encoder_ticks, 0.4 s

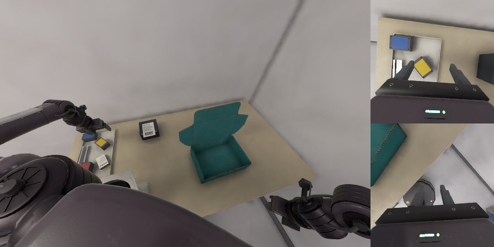R joints 95 72 -119 136 -66 -26 -31, 334 -249 142, 20 0 -98, 0 -100 0, 40. L joints 90 107 -113 86 -47 -5 -70, 313 697 126, 26 24 -93, 68 -74 0, 93. Torso joints 869. Base. Head 26 49. Camera 124 36 718, 59 29 -75, 43 -90 0
3131,2872,693,3601,1301,1749,1694,40,3067,3270,767,3021,1508,1987,1256,93,869,0,0,2048,2341,2602

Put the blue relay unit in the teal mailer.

3132,2874,693,3601,1301,1750,1693,40,3023,3154,698,2715,1593,2194,1181,93,869,0,0,2048,2340,2602
